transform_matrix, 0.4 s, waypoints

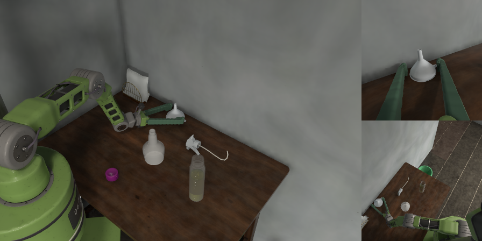R 599 665 24, 89 39 -24, 40 -92 0, 112. Camera 489 -709 1170, 8 75 -66, 99 -10 0
matrix: 0.222 0.403 0.888 0.599 0.098 -0.915 0.391 0.665 0.970 0.000 -0.242 0.024; gripper: 0.112

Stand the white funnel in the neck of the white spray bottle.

matrix: 0.223 0.405 0.887 0.599 0.099 -0.914 0.393 0.665 0.970 0.000 -0.244 0.024; gripper: 0.088
